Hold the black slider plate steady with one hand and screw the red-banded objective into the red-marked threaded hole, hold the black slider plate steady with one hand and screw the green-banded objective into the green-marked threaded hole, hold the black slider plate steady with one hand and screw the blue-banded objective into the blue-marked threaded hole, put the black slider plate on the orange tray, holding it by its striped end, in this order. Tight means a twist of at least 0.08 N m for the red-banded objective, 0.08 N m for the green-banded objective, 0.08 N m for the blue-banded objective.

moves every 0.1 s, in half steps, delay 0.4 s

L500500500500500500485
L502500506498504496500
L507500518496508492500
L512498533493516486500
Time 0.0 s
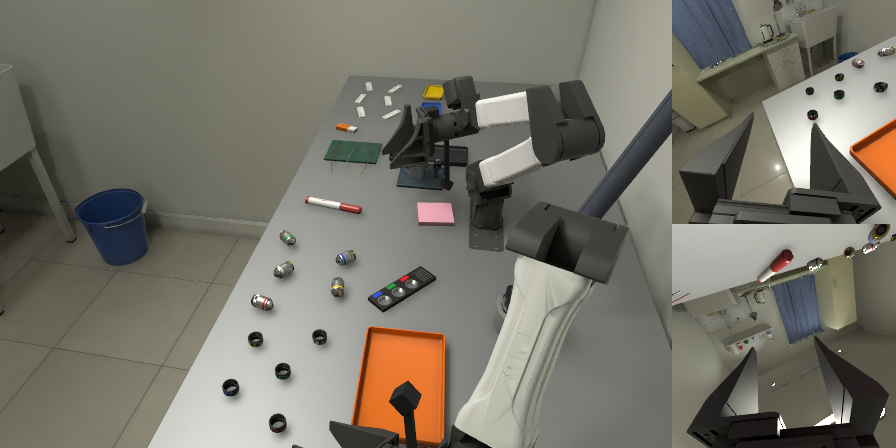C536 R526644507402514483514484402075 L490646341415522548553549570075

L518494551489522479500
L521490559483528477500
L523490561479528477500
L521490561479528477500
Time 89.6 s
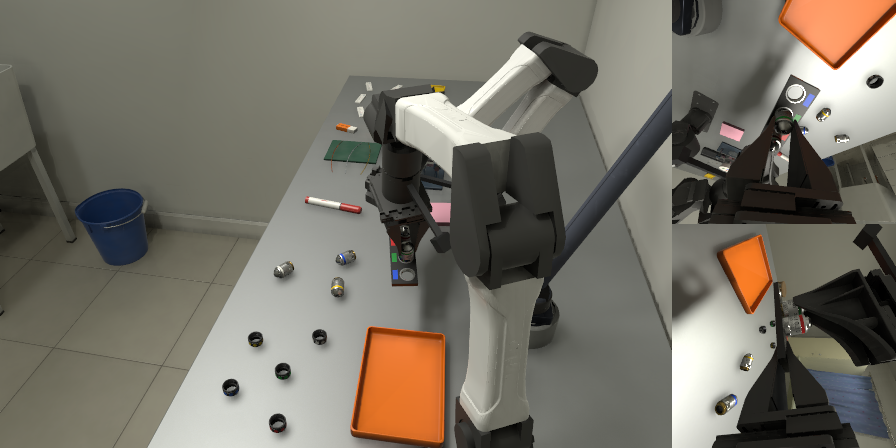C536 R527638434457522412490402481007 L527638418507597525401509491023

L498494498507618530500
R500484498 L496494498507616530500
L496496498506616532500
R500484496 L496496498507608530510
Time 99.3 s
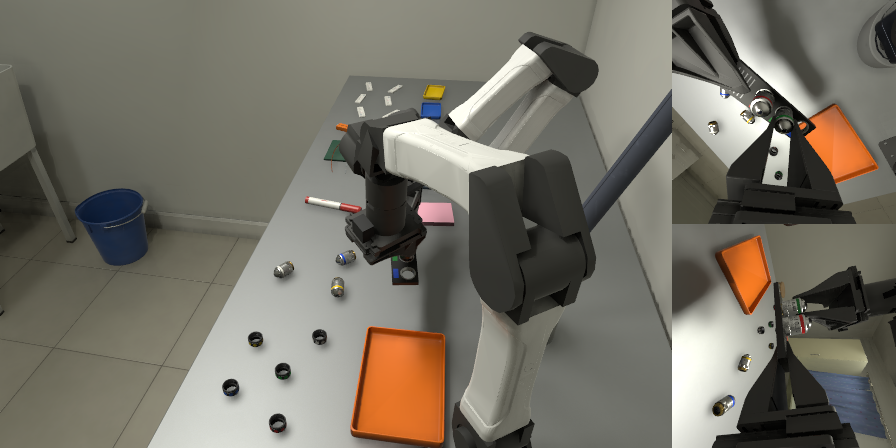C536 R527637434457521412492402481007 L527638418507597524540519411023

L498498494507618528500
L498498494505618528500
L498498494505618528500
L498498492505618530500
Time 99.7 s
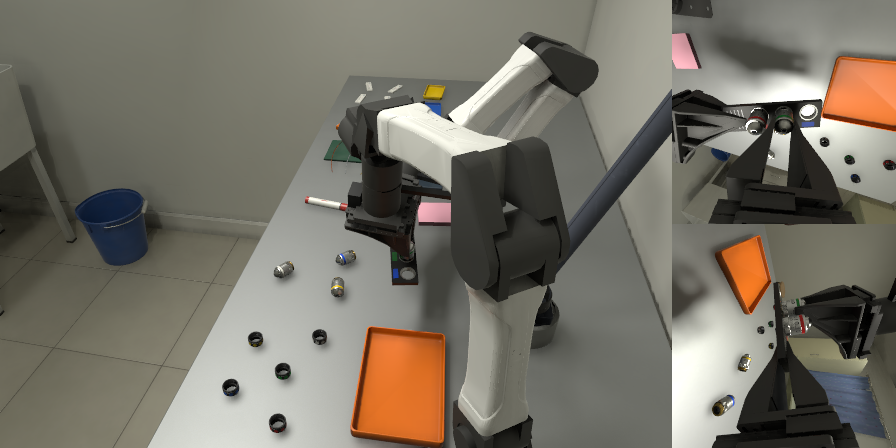C536 R527637434457521412492402481007 L527638418506597524460524412023

L498498492507618530500
L496498494505618530500
L496498494505618530500
L496496494505618530500
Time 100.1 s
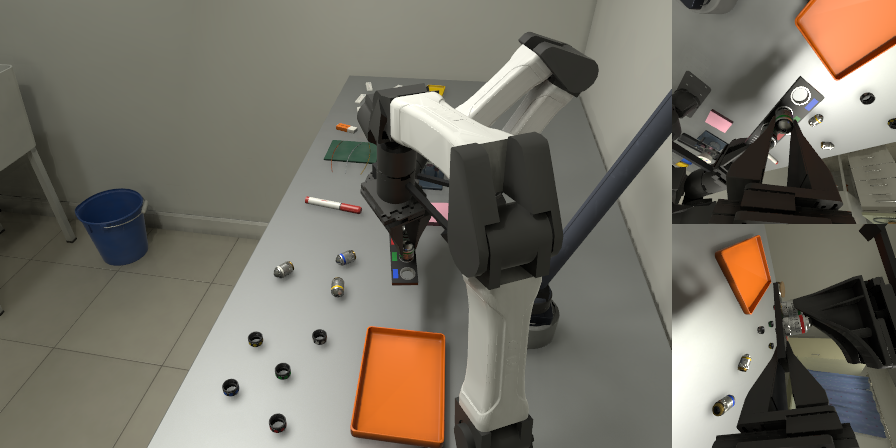C536 R527637434457521412492402481007 L527638418506597524405514470023

L496496494505616530500
L496496496505616530500
R502486500 L496496498505618530500
L494496498507616530500
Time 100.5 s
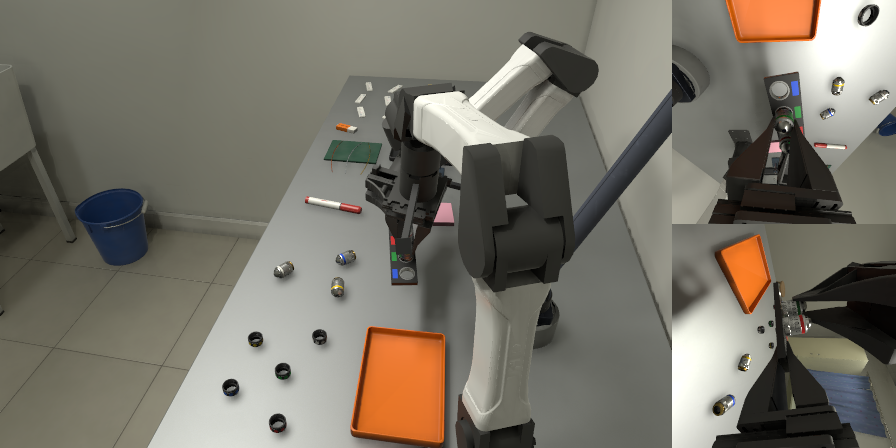C536 R527637434457521412491402481007 L526638418506597524413493549023

R504486498 L492496498507608530510
R504486496 L496496496503572522508
R504486496498494508500 L496496496501534512500
hold
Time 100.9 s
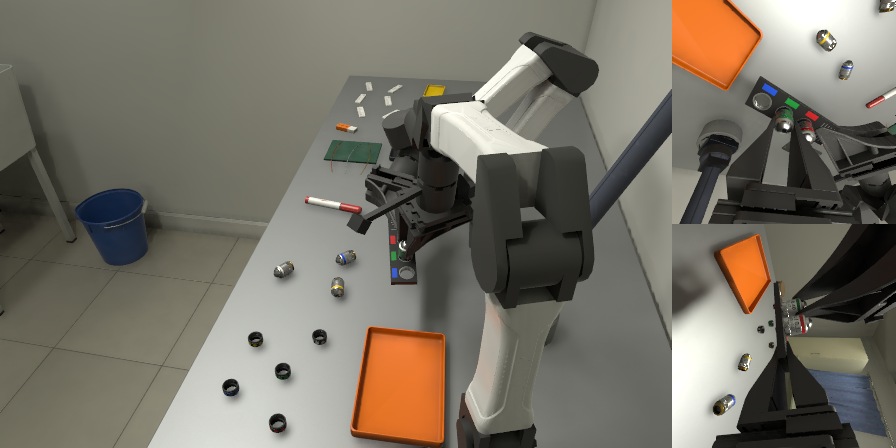C536 R526637435456521412491402481007 L526638418507597523477479595023

hold
hold
hold
hold
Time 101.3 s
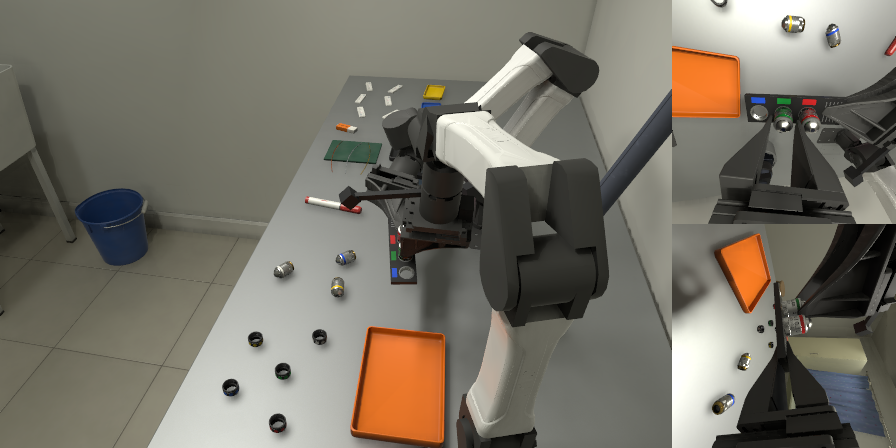C536 R527637435457521412492402481007 L526637418506597523521476595031

L496490496498484496500
L496480494498466490500
L498482496497432482500
L502494498495404476500
L500502498491388472500
L498502496491384472500
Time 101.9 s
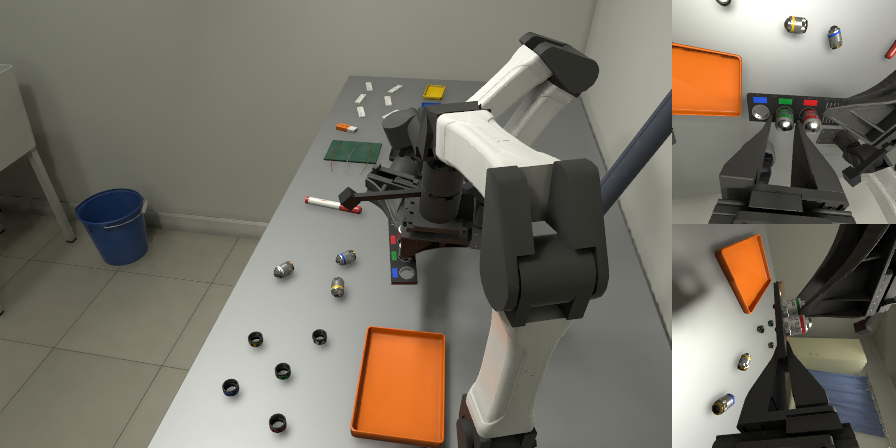C536 R527637434457521412492402481007 L525637418506597523515476596031

L502498496491384472500
L502498496493382470500
L502498498493384470500
L502498498493384470500
